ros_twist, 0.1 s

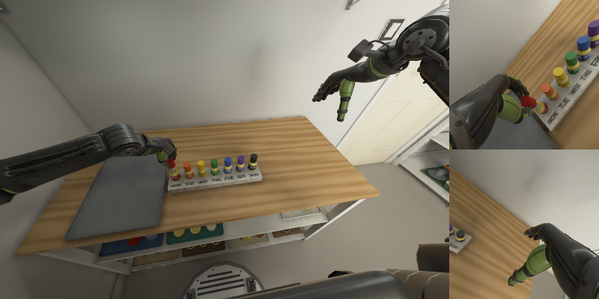R 468 -393 1120, 0 0 -100, 100 0 0, 96, tips 15 -12 123, 21 106 124, 4 106 125, -13 107 122, -28 104 102. L 499 139 921, 0 0 -100, -94 34 0, 20, tips 15 -30 124, 23 -66 125, 6 -64 125, -10 -43 56, -22 -42 51. Base. Camera 102 -14 1357, 69 -11 -71, -15 -99 0

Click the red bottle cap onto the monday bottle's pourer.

right_twist: {linear: {x: 0.000, y: 0.000, z: 0.000}, angular: {x: 0.00, y: 0.00, z: 0.00}}
right_gripper: {position: 0.096}
right_thumb: {thumb_x: 0.000, thumb_y: 0.000, thumb_z: 0.000}
right_index: {index_x: 0.000, index_y: 0.000, index_z: 0.000}
right_middle: {middle_x: 0.000, middle_y: 0.000, middle_z: 0.000}
right_ring: {ring_x: 0.000, ring_y: 0.000, ring_z: 0.000}
right_little: {little_x: 0.000, little_y: 0.000, little_z: 0.000}
left_twist: {linear: {x: -0.003, y: 0.002, z: -0.051}, angular: {x: 0.00, y: 0.00, z: 0.00}}
left_gripper: {position: 0.005}
left_thumb: {thumb_x: 0.000, thumb_y: 0.000, thumb_z: 0.000}
left_index: {index_x: 0.000, index_y: 0.000, index_z: 0.000}
left_middle: {middle_x: 0.000, middle_y: 0.000, middle_z: 0.000}
left_ring: {ring_x: 0.000, ring_y: 0.000, ring_z: 0.000}
left_little: {little_x: 0.000, little_y: 0.000, little_z: 0.000}
cmd_vel: {linear: {x: 0.000, y: 0.000}, angular: {z: 0.00}}
